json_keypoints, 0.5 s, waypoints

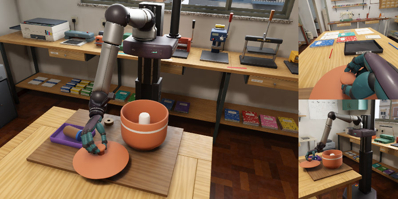R 715 24 112, 41 59 -70, 90 -37 22, 23, tips 13 30 123, 21 70 125, 4 66 125, -13 64 122, -28 65 109. Base. Camera 1334 357 717, -85 -21 -49, -26 97 4
{"arm": {"points": [666.3, -46.9, 195.3, 695.9, 31.8, 107.0, 734.5, 16.0, 116.3], "thumb": [13.2, 30.4, 123.2], "index": [21.2, 69.9, 125.1], "middle": [3.9, 66.1, 125.2], "ring": [-12.6, 64.3, 121.5], "little": [-27.8, 65.4, 109.5]}, "base": [0.0, 0.0, 0.000]}

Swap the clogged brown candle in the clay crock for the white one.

{"arm": {"points": [652.3, -39.5, 334.9, 690.2, 35.6, 248.2, 715.0, 24.9, 254.2], "thumb": [18.9, 58.3, 112.2], "index": [20.3, 51.9, 120.1], "middle": [4.7, 55.1, 121.2], "ring": [-12.6, 62.3, 121.5], "little": [-27.8, 64.4, 109.5]}, "base": [-0.1, -0.1, 0.000]}
